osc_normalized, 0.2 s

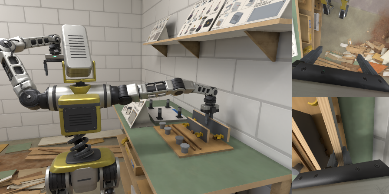R 76 -792 932, 0 0 -100, 0 -100 0, 16. L 374 152 1246, 0 0 -100, 0 100 0, 110. Base. Camera -951 -53 1371, 94 -27 -22, -28 -96 1

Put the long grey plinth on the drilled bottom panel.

[0.000, 0.001, 0.287, 0.000, 0.000, 0.000, 1.00, 0.000, 0.000, 0.000, 0.000, 0.000, 0.000, -1.00, 0.000, 0.000, 0.000]
